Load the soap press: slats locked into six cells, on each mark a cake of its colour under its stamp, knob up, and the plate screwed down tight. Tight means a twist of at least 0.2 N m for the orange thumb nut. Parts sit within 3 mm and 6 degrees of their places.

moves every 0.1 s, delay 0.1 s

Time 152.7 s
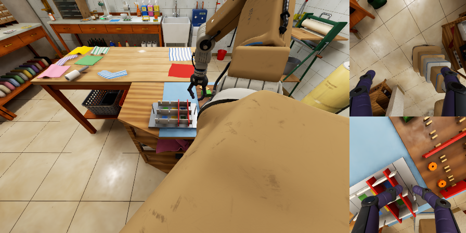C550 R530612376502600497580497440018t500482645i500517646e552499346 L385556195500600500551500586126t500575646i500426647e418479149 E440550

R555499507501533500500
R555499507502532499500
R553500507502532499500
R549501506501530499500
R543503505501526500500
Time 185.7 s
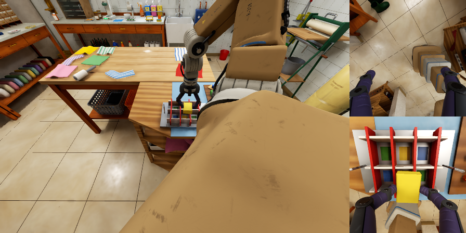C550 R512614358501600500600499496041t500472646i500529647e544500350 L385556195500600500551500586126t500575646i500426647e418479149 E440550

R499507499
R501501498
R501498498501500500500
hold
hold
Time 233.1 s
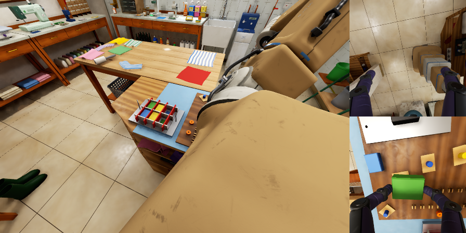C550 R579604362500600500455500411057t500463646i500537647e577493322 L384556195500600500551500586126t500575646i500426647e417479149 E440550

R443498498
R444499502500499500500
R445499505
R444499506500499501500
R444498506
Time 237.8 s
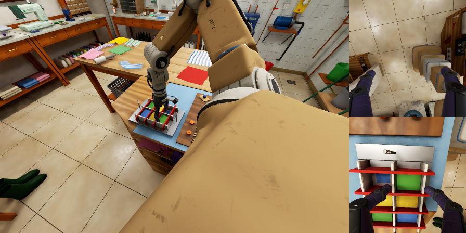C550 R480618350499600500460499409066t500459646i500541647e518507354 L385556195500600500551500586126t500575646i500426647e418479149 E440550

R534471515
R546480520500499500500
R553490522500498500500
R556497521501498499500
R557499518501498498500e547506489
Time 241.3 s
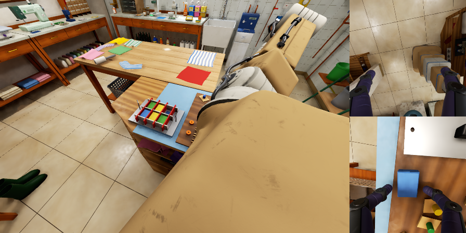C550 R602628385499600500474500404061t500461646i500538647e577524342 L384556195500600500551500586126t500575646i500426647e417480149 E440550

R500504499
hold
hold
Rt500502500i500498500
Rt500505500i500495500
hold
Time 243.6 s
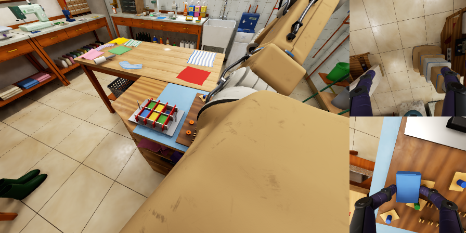C550 R586615383500600500493500400041t500471646i500529646e574509339 L384556195500600500551500586126t500575646i500426647e417480149 E440550

R443495489499479500500
R443497489500480500500
R443498489500480501500
R443498489500480501500e489501508
R442498489499479501500
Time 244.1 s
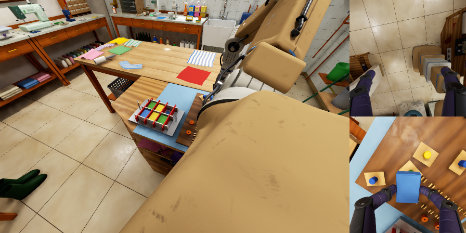C550 R557613378500600500529500404041t500471646i500529646e568502340 L385556195500600500551500586126t500575646i500426647e417479149 E440550

R442498488499479501500
R442499489500480501500
R443499489500480501500
R442498489500479501500
R443498489500480501500
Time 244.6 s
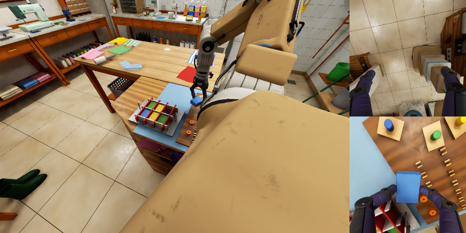C550 R526613373500600499562499422041t500471646i500529646e560505347 L385556195500600500551500586126t500575646i500426647e418479149 E440550

R443498490500480501500e461507517
R443498489500480501500
R444499489500481501500
R449500490500482501500
R456501491500484501500
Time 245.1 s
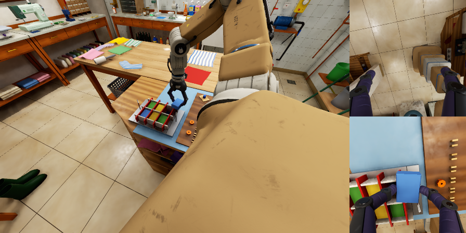C550 R498614368501600499585499447041t500471646i500529646e540507354 L385556195500600500551500586126t500575646i500426647e418479149 E440550

R470504493500489501500
R483507496500494502500
R493506498
hold
R500499499500500500500
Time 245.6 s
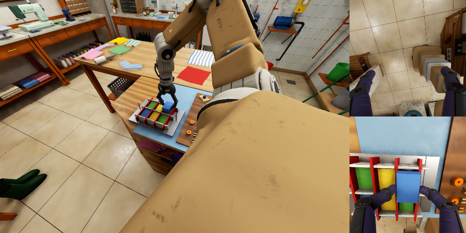C550 R487617366500600499592499460041t500471646i500529646e526508355 L385556195500600500551500586126t500575646i500426647e418479149 E440550

R501498499
Ri500480495
R501499499t500510497i500484496
R501502499t500508498i500488497
R501504499t500507499i500490498
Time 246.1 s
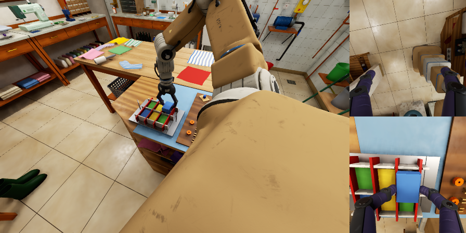C550 R487617366500600499592499460042t500471646i500529646e525508355 L385556195500600500551500586126t500575646i500426647e418479149 E440550

R500504499t500506499i500491498
R500504498t500505499i500492498
R501504498i500493499
R501504499t500505499
R501503499i500493499
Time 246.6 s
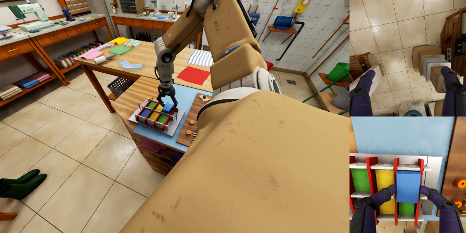C550 R487621366500600499592499460043t500471646i500530647e524510356 L385556195500600500551500586126t500575646i500426647e418479149 E440550

R501502499t500504499i500493499
hold
R500499499
Ri500494499
hold
Rt500503499i500496499
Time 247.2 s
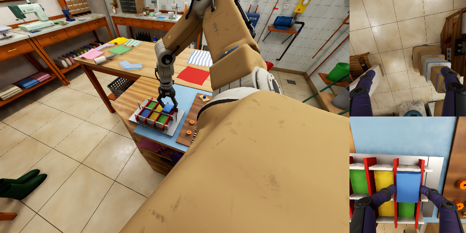C550 R487622366500600499592499460043t500470646i500530647e523511356 L385556195500600500551500586126t500575646i500426647e418479149 E440550

Rt500501500i500499500
Rt500498500i500502500
Rt500496500i500503500
Rt500497500
hold
R501497499
R502492499
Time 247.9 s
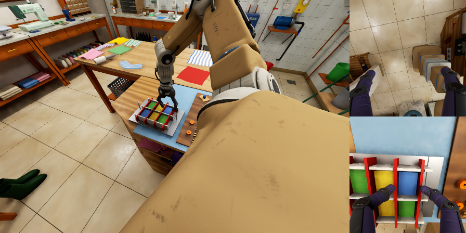C550 R487622366500600499592499460050t500467646i500533647e523511356 L385556195500600500551500586126t500575646i500426647e418479149 E440550

R507488503
R519487510
R532490518
R540493523
R545496526501500500500
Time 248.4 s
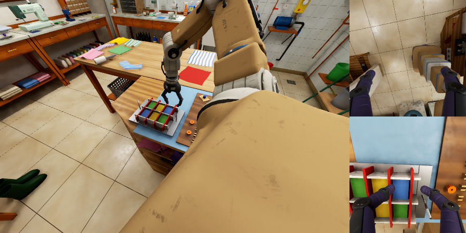C550 R498617373500600499592500460050t500467646i500533647e535509356 L385556195500600500551500586126t500575646i500426647e418479149 E440550

R546497527
R547498527
R547498528
R547498527
R547498527
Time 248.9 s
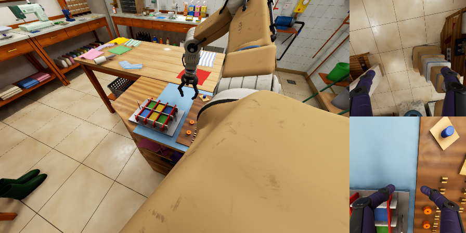C550 R519617386499600499592500460050t500467646i500533647e548511354 L385556195500600500551500586126t500575646i500426647e418479149 E440550

R546499526
R545499526
R542500524
R536500521
R528501515
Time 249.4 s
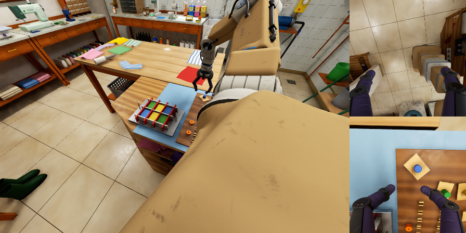C550 R542617400500600499592500460050t500467646i500533647e553514354 L385556195500600500551500586126t500575646i500426647e418479149 E440550

R518503509
R510504504
R505502501
hold
R500498498
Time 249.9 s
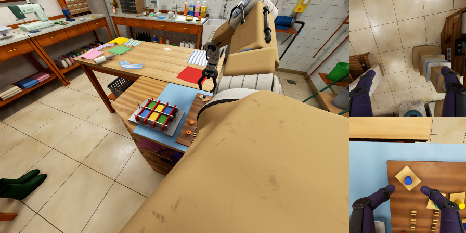C550 R549619404500600499592500460050t500467646i500533647e553518355 L385556195500600500551500586126t500575646i500426647e418479149 E440550

hold
Rt500505500i500494500
hold
Rt500505500
Rt500505500i500494500
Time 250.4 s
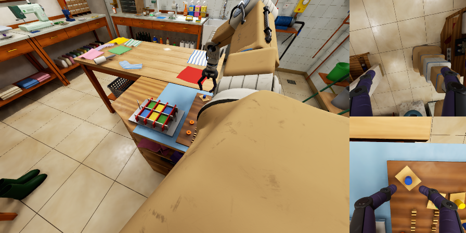C550 R549619404500600500592500460042t500471646i500529647e553518355 L385556195500600500551500586126t500575646i500426647e418479149 E440550

Rt500505499i500492498
Rt500503500i500497500
Rt500505499i500492498
Rt500500501i500501500
R500501498t500499500i500501500
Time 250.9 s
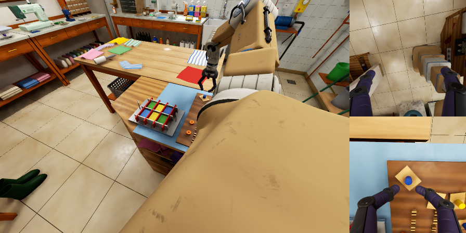C550 R549619404500600500592500460027t500477646i500521646e553518355 L385556195500600500551500586126t500575646i500426647e418479149 E440550

R500506498501501500500
R500513498t500499500
R500520497
R501522497
R501517498
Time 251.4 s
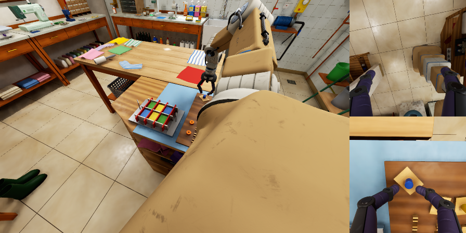C550 R548626404500600500591500459032t500475646i500523646e553522356 L385556195500600500551500586126t500575646i500426647e418479149 E440550

R500511498
hold
hold
hold
R501498498
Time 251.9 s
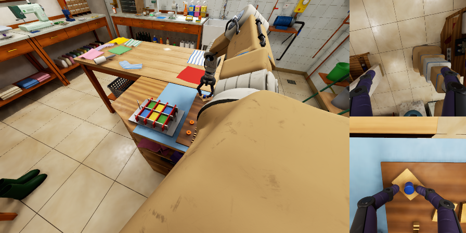C550 R548631404500600500591500459032t500475646i500523646e553526357 L385556195500600500551500586126t500575646i500426647e418479149 E440550

hold
hold
hold
R501498498
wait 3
Rt500505500i500496500
hold
Rt500505500
Rt500505500i500496500
Rt500505500i500496500
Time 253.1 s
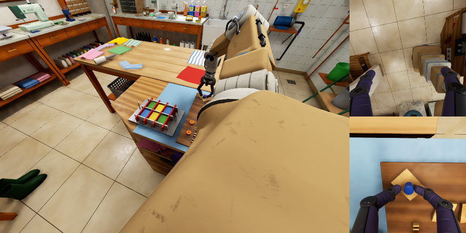C550 R548631404500600500591500459024t500480646i500520646e553526357 L385556195500600500551500586126t500575646i500426647e418479149 E440550

Rt500505500i500496500
Rt500505500i500496500
Rt500505498i500493498
Rt500511495i500484493
Rt500516492i500475488
R500495498
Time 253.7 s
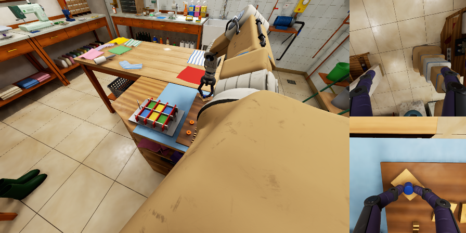C550 R548631404500600500591500459015t500485646i500517646e553526357 L385556195500600500551500586126t500575646i500426647e418479149 E440550

R500489497t500516493i500475489
R496481496500501500500
R489471492500504500500
R481466486500507500500
R471468479500511500500
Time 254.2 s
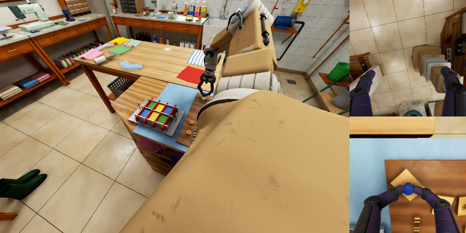C550 R546625403500600500590500457013t500486645i500516646e553521355 L385556195500600500551500586126t500575646i500426647e417479148 E440550

R463475474499514500500
R456482471499516500500
R454489470499517500500
R452494469499518500500
R452497468499518500500
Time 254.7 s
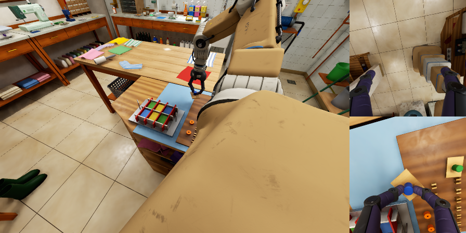C550 R524613389500600501575500434013t500486646i500516646e552511353 L385556195500600500551500586126t500575646i500426647e418479149 E440550

R451498468500517500500
R451498469500517501500
R451499469500518501500
R454501470499517501500
R461502474499515501500
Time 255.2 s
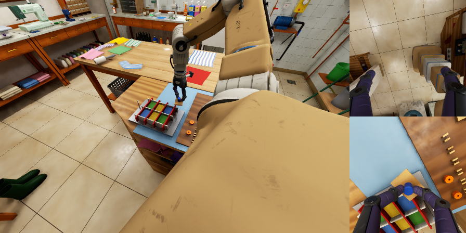C550 R501613376501600501553500415013t500486646i500516646e541511355 L385556195500600500551500586126t500575646i500426647e418479149 E440550

R468503479499512501500
R479504485500508501500
R488504491500504501500
R496502496
hold
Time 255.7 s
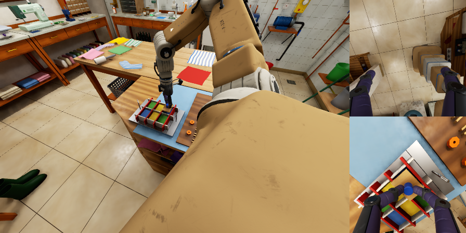C550 R487616366501600501537500407013t500486646i500516646e528510356 L385556195500600500551500586126t500575646i500426647e418479149 E440550

hold
R500498499
hold
R501499499500501500500
R502501500
R503503501499501499500
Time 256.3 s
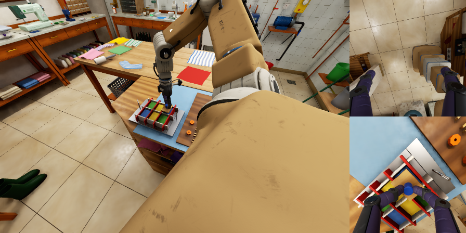C550 R486616366500600500536500407013t500486646i500516646e528511356 L385556195500600500551500586126t500575646i500426647e418479149 E440550

R503504500
R502504500
R501504499
R501504499
R501503499
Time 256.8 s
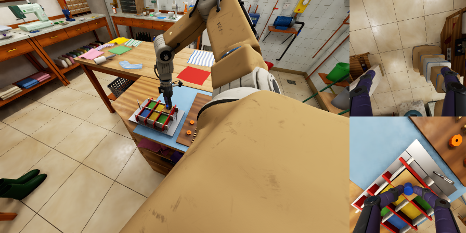C550 R487619367501600499536499407013t500486646i500516646e526512357 L385556195500600500551500586126t500575646i500426647e418479149 E440550

R501503499
R501504499
R500503499
R500502499
hold
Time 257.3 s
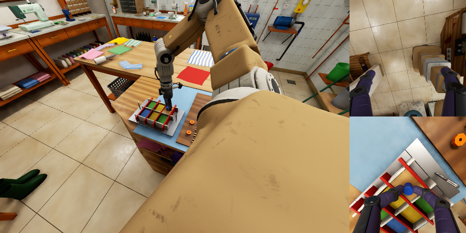C550 R487622367501600499536499407013t500486646i500516646e526514357 L385556195500600500551500586126t500575646i500426647e418479149 E440550

hold
Rt500514494i500479491
Rt500506498i500491497
Rt500499500i500501500
Rt500497500i500503500
Rt500495500i500504500
Rt500491500i500507500
hold
Rt500495500i500503500
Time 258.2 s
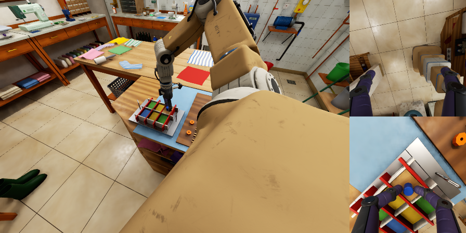C550 R487622367501600499536499407027t500478646i500522646e525514357 L385556195500600500551500586126t500575646i500426647e418479149 E440550

hold
R501493498
R502486499
R509479499
R519474500
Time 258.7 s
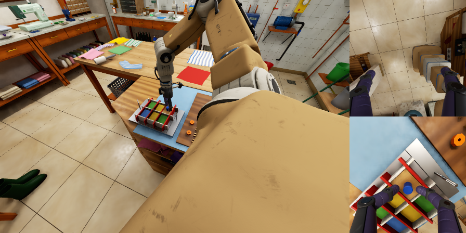C550 R487620367501600499536499407032t500475646i500524646e527513357 L385556195500600500551500586126t500575646i500426647e418479149 E440550

R534479501500501500500
R547487502500502500500
R555494503
R556497502500501499500e549505488
R558498501500501499500e539492482
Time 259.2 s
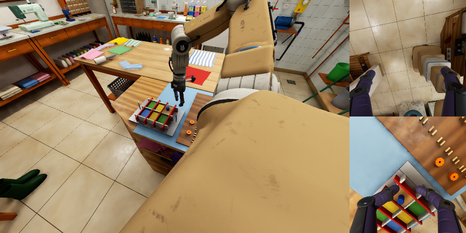C550 R505612368500600499534499406032t500475646i500524646e549513355 L385556195500600500551500586126t500575646i500426647e418479149 E440550

R559498501501502499500e532480477
R561498501501502499500
R561499501500502499500
R561499501500502499500
R561499502500502500500
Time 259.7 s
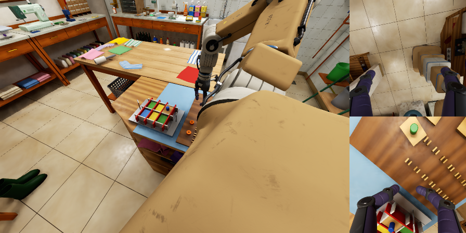C550 R534612369500600500532500405032t500475646i500524646e566505343 L385556195500600500551500586126t500575646i500426647e418479149 E440550

R559499502500502500500
R560499501
R555500501500502499500
R551501501
R541504501
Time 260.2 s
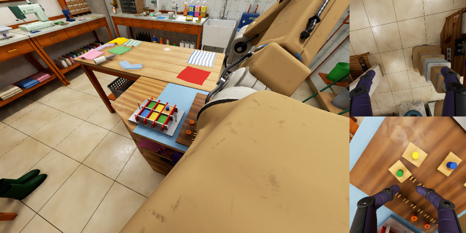C550 R565612370500600499529499404032t500475646i500524646e573500333 L385556195500600500551500586126t500575646i500426647e417479149 E440550

R535509500501501500500
R521514500
R509515499
R502510499
hold
